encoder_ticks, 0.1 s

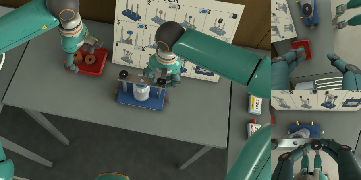R joints 142 58 -102 98 120 -80 154, 489 -101 165, 0 0 -100, -2 -100 0, 26, tips 0 -22 145, 12 18 145, -12 23 146. L joints 124 62 -69 92 -72 105 -136, 505 151 220, -1 1 -100, -95 30 1, 60, tips 0 39 145, 12 -38 147, -12 -38 146. Torso joints 407. Base. Camera 117 -65 905, 40 5 -91, 13 -99 0
3665,2705,885,3165,3415,1134,3797,26,0,-22,145,12,18,145,-12,23,146,3454,2748,1265,3092,1234,3244,497,60,0,39,145,12,-38,147,-12,-38,146,407,0,0,2048

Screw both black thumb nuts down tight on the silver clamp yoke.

3629,2711,937,3169,3390,1109,3527,28,0,-22,145,12,20,145,-12,25,146,3453,2748,1265,3092,1234,3244,497,60,0,39,145,12,-38,146,-12,-38,146,408,0,0,2048
